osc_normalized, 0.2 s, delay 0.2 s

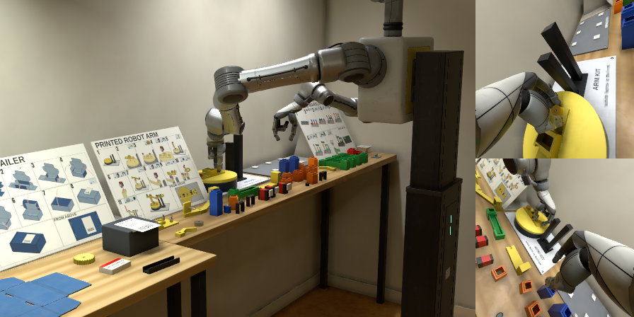R 529 -86 192, 0 0 -100, 89 45 0, 20, tips 14 25 134, 17 76 135, 7 47 80, -11 43 71. L 699 128 87, 0 0 -100, -68 73 1, 23, tips 15 -31 134, 26 -69 135, 7 -71 135, -11 -45 63. Base. Camera -758 2057 604, 57 -80 -20, -82 -58 0

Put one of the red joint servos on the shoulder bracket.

[0.000, 0.000, 0.000, 0.000, 0.000, 0.000, 0.62, 0.000, 0.000, 0.000, 0.000, 0.000, 0.000, 0.000, 0.000, 0.000, 0.000, 0.000, 0.000, 0.002, -0.003, -0.005, 0.004, 0.007, 0.619, 0.57, 0.000, 0.000, 0.000, 0.000, 0.000, 0.000, 0.000, 0.000, 0.000, 0.000, 0.000, 0.000, 0.000, 0.000, 0.000]
